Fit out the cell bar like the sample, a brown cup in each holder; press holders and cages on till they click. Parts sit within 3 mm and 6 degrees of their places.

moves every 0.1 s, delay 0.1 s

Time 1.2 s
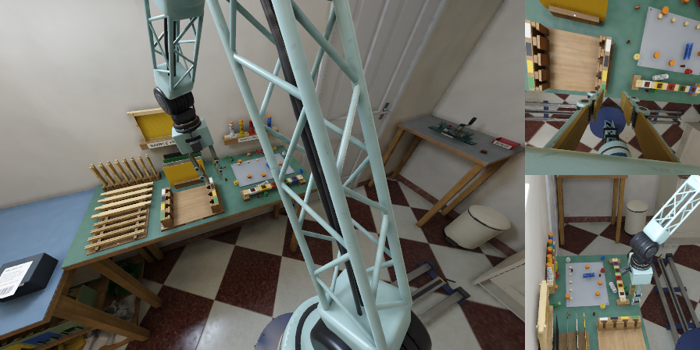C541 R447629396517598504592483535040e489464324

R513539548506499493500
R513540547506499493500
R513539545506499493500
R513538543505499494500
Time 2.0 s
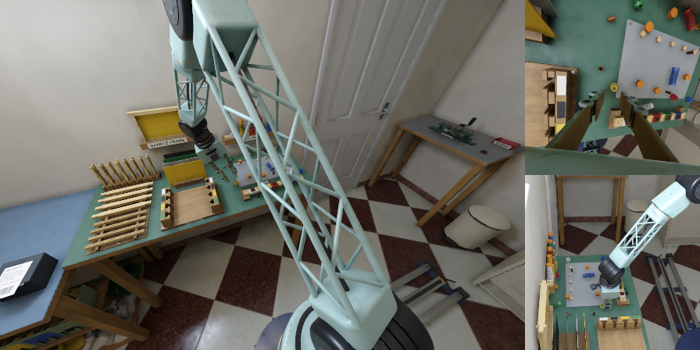C541 R458660431533594511588466534040e475492356

R503511506
R501505502502500500500
hold
hold
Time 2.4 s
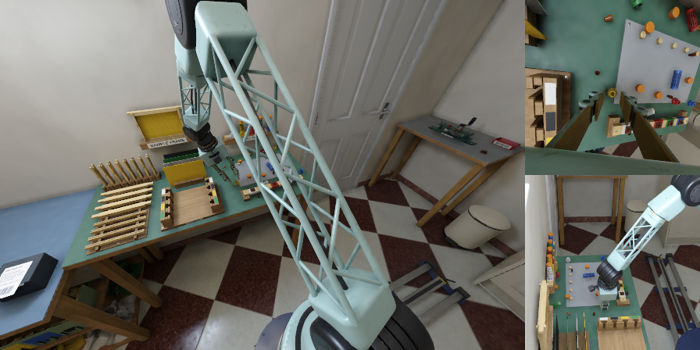C541 R459664433533594513588465533040e475495359

R500501500500500499492
R502506501499500498500
R503512503498501497500
R504513503
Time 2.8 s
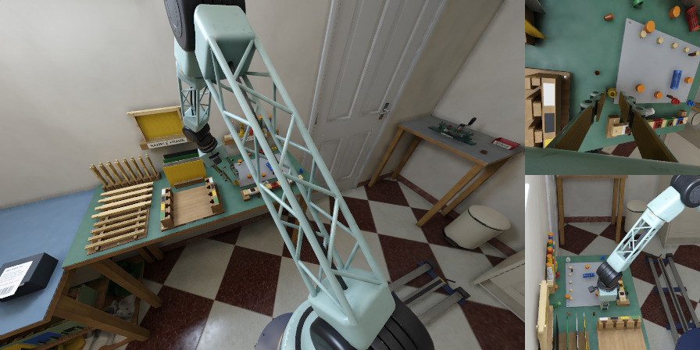C541 R459666433534593512587464533032e474496360

R504512502
R504508501
R502506501500500500476
R501503500
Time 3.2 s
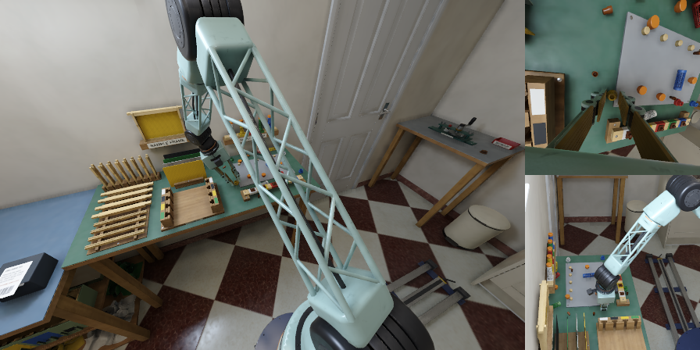C541 R461670434536593511587463533029e473500363

hold
hold
R501499500
R502490499
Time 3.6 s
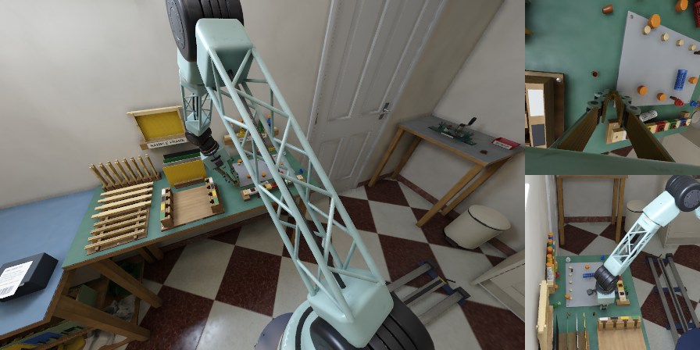C541 R461671434536593510587463533017e473501363

R507481497500500501500
R523477492499502505500
R540481487498504510500
R551483484497506515500
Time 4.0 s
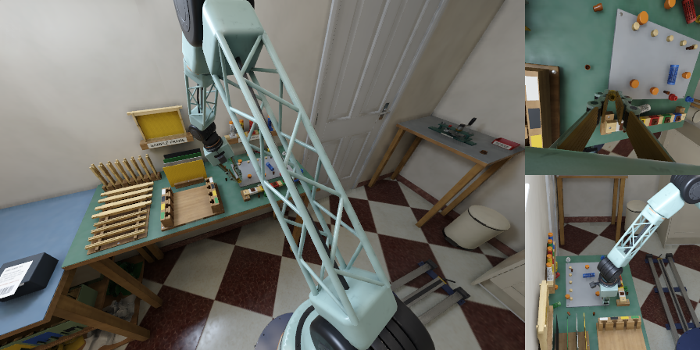C541 R470663431530595510590469531017e483490359

R555484482496507517500
R554485483494508516500
R550488484494507514500
R542493487495505511500
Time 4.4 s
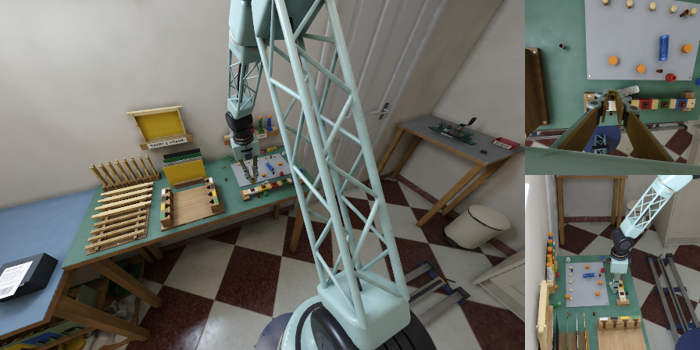C541 R490657424509599504597490523017e504479356

R533498489497504507500
R520505493
R510510497
R504509499499500499500
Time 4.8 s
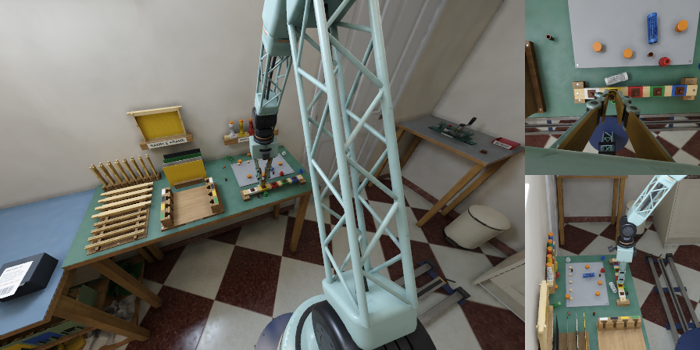C541 R502657420499600501598500519017e519474355

R501503500
hold
hold
R500503500
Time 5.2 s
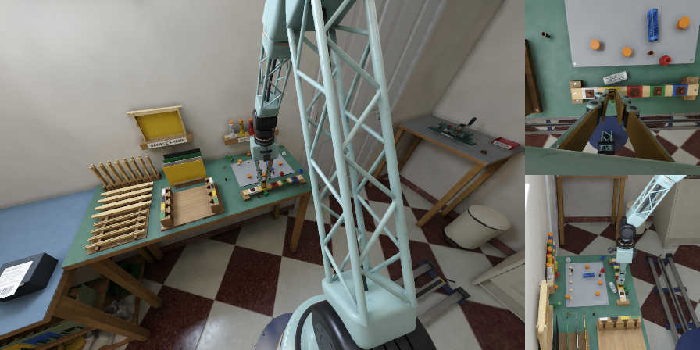C541 R503658420500600500598500519017e519475356

R499506501
R499509501
R500509500
R500510500500500500500
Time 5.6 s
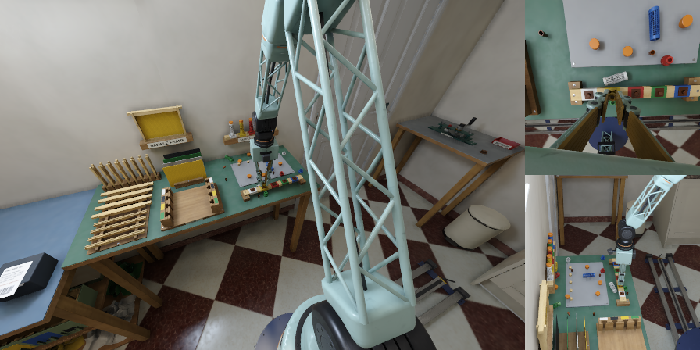C541 R503661420500600500598500519017e518477358

R500514500
R500516500
R500516500
hold
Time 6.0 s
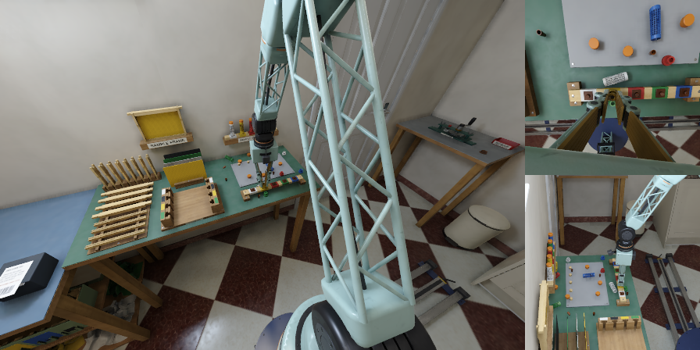C541 R503662421500600500598500519017e518478360

R500515500
R500508500
R500502500
R500500500
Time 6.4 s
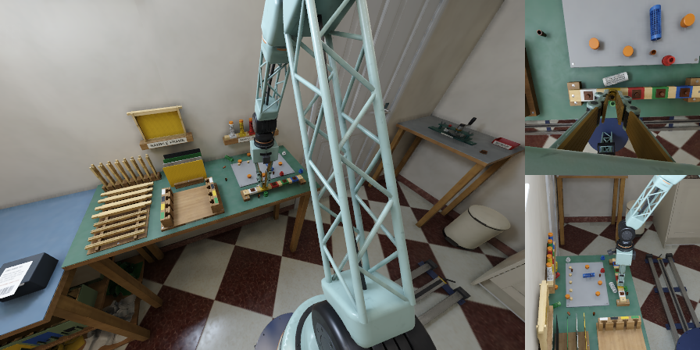C541 R503662420500600500598500519017e518477359

hold
hold
R500498500
R500497500
hold
hold
R500496500500500500510
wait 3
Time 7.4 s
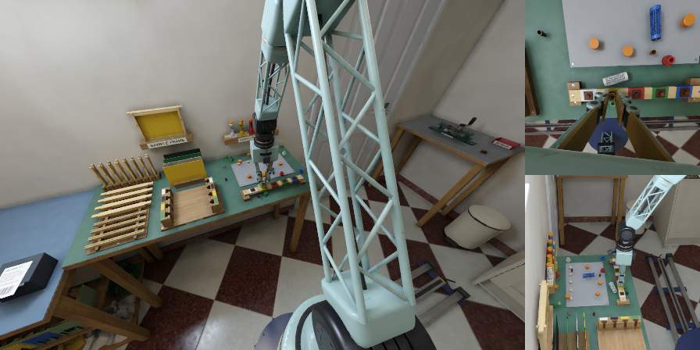C541 R503662420500600500598500519026e518477359

R500496500
hold
R501495501
R502487503
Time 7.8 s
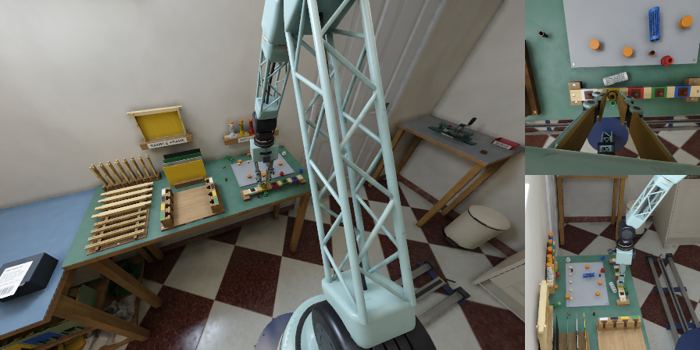C541 R503661420500600500598500519027e518477358

R510484511500498500500
R522490526500496500500
R532499539499495500513
R537502544499493500500
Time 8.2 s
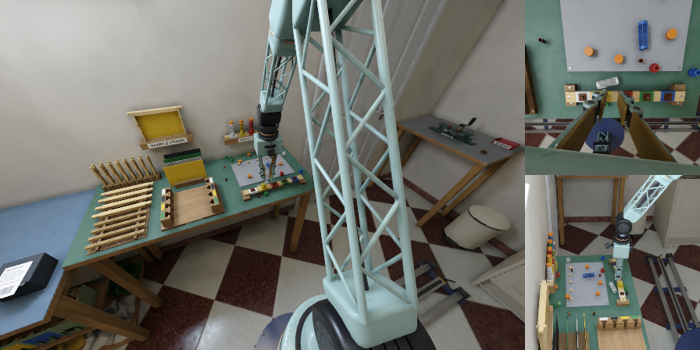C541 R511655430500600500597500524027e525477360

R537504544500493499500
R535504542501493499500
R530506536502494499500
R525509529502496499500
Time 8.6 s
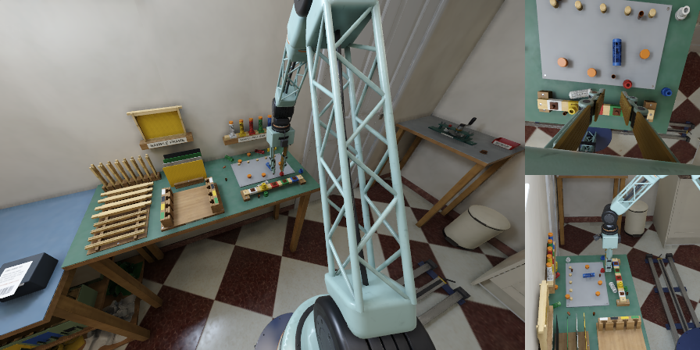C541 R526657448499600498594501534040e534485370

R516512519502498499500
R508514510
R503511504
hold
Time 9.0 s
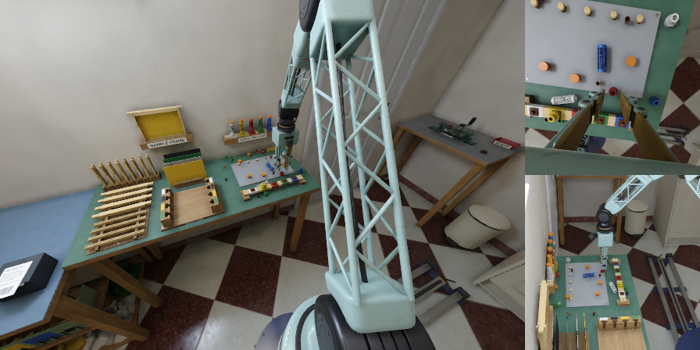C541 R531662453500600499593501536040e536490375

hold
hold
hold
R500507501500500500492
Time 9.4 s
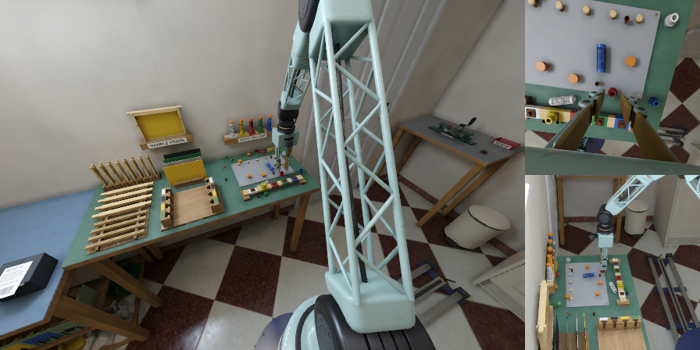C541 R531662453500600500593500536040e536490375

R500513501
R500516501
R500512500
R500508500501500500500
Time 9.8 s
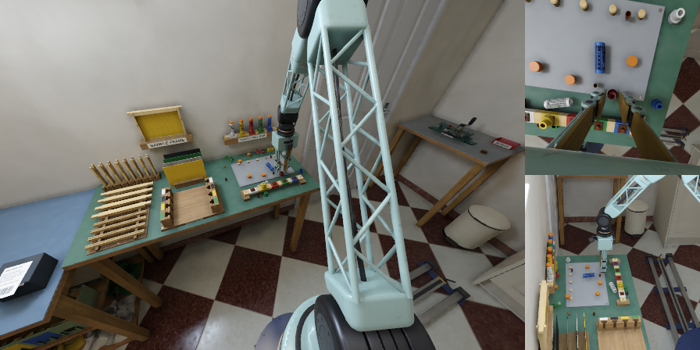C541 R531668454500600500593500536032e536493378

R500506500
R500503500
hold
hold
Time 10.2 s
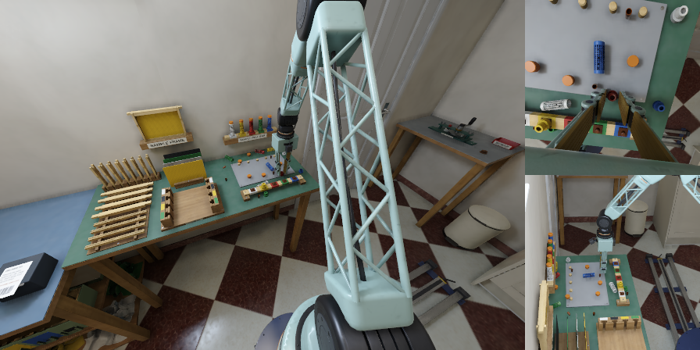C541 R531670454500600500593500536032e536494379

R500500500500500500476
hold
hold
hold
hold
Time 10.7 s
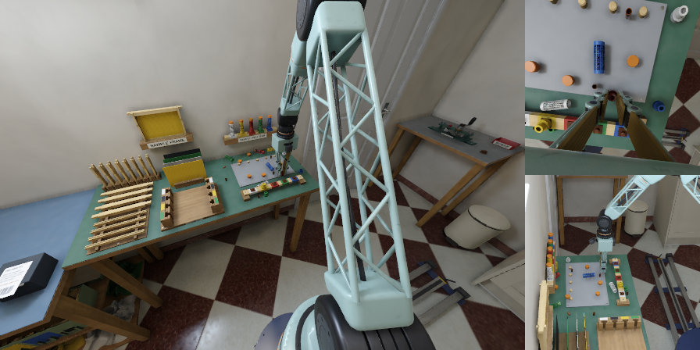C541 R531670454500600500593500536018e536494379

hold
hold
hold
R500494499
R499484497
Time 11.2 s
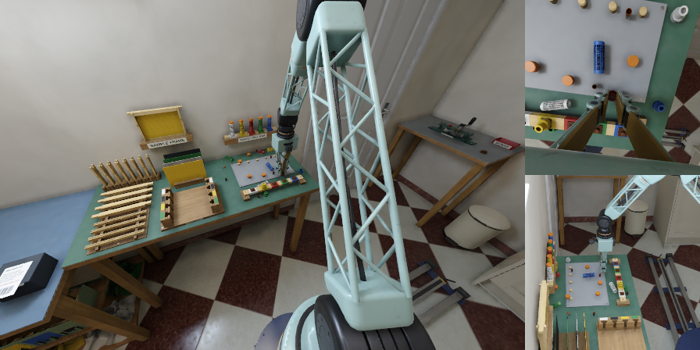C541 R531669454500600500593500536017e536493378

R494477486
R486477470
R480480458
R478482454
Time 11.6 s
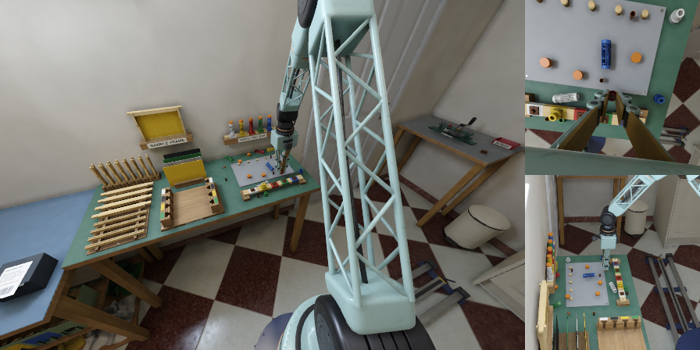C541 R528662447500600501593500536017e534486371

R480486457
R484492464
R489500475
R494509487
